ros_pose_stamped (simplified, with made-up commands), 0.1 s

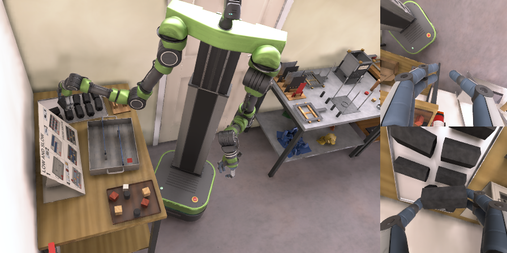R 198 -793 112, 14 -18 -97, 49 87 -9, 73, tips 0 -45 145, 12 46 146, -12 46 146. L 340 222 156, 0 0 -100, 64 77 0, 21, tips 0 20 146, 12 -18 146, -12 -19 147. Base. Camera 1252 70 1484, -65 -6 -76, -27 95 16
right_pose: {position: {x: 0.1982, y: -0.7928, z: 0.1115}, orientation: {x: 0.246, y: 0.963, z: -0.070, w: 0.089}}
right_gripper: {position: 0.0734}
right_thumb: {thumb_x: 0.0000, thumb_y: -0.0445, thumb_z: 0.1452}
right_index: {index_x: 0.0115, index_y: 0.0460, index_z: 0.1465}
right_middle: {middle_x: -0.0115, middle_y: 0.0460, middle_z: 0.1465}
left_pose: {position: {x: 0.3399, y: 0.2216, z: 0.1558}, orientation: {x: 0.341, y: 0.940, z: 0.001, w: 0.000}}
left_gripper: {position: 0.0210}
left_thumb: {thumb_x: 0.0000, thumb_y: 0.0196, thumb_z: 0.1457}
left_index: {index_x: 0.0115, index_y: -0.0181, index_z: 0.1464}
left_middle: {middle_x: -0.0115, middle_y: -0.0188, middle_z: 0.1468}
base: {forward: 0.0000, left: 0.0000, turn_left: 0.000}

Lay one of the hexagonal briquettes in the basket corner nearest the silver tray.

right_pose: {position: {x: 0.2240, y: -0.7090, z: 0.1234}, orientation: {x: 0.341, y: 0.933, z: -0.074, w: 0.082}}
right_gripper: {position: 0.0584}
right_thumb: {thumb_x: 0.0000, thumb_y: -0.0247, thumb_z: 0.1425}
right_index: {index_x: 0.0115, index_y: 0.0272, index_z: 0.1445}
right_middle: {middle_x: -0.0115, middle_y: 0.0272, middle_z: 0.1445}
left_pose: {position: {x: 0.3398, y: 0.2215, z: 0.1558}, orientation: {x: 0.342, y: 0.940, z: 0.000, w: 0.001}}
left_gripper: {position: 0.0205}
left_index: {index_x: 0.0115, index_y: -0.0186, index_z: 0.1464}
left_middle: {middle_x: -0.0115, middle_y: -0.0189, middle_z: 0.1468}
